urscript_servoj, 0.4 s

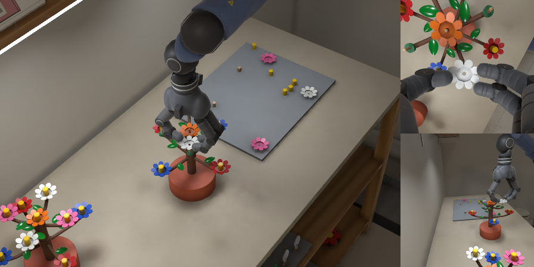R joints 123 4 -115 88 -68 36 -4, 762 130 233, -4 1 -100, -100 5 4, 32, tips 0 -33 160, 15 23 161, -15 21 160. Torso joints 550. Base. Camera 307 1153 1390, 27 -65 -71, -93 -36 -3
servoj([2.1468, 0.0726, -2.0155, 1.5389, -1.1929, 0.6236, -0.0674])
rq_move(202)
set_thumb([0.000, -0.033, 0.160])
set_index([0.015, 0.023, 0.161])
set_middle([-0.015, 0.021, 0.160])
set_torso([0.550])
set_base([0.000, 0.000, 0.0000])

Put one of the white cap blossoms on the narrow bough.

servoj([2.1313, 0.0752, -2.0180, 1.5475, -1.1854, 0.6056, -0.0605])
rq_move(226)
set_thumb([0.000, -0.028, 0.157])
set_index([0.015, 0.018, 0.159])
set_middle([-0.015, 0.018, 0.159])
set_base([0.000, 0.000, -0.0004])
